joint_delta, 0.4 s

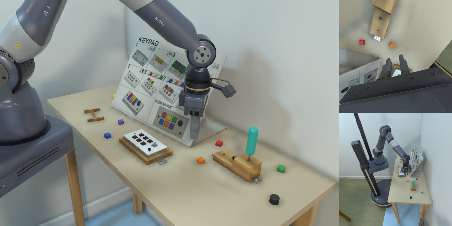R joints 60 44 86 1 49 16, 303 -402 901, 0 1 -100, -97 -24 0, 22. Torso joints 533. Camera -389 -670 1308, 81 40 -43, 45 -89 1

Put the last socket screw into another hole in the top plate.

R507537418499546084500
